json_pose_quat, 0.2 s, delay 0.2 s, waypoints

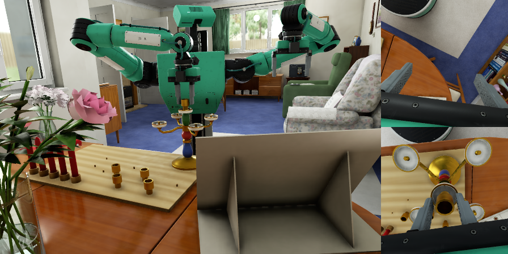R 445 7 263, -1 0 -100, 23 97 0, 40. L 352 407 344, 0 0 -100, 0 100 0, 110. Base. Camera 1427 134 427, -96 -11 -26, -10 99 -5
{"right": {"position": [0.445, 0.007, 0.263], "rotation": [0.003, -0.114, -0.993, -0.001], "gripper": 0.040}, "left": {"position": [0.352, 0.407, 0.344], "rotation": [0.001, 0.000, -1.000, 0.001], "gripper": 0.110}, "base": [0.000, 0.000, 0.000]}

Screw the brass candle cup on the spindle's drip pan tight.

{"right": {"position": [0.444, 0.007, 0.263], "rotation": [0.000, 0.363, -0.932, 0.000]}, "left": {"position": [0.352, 0.406, 0.344], "rotation": [0.000, 0.000, -1.000, 0.000]}, "base": [0.000, 0.000, 0.001]}
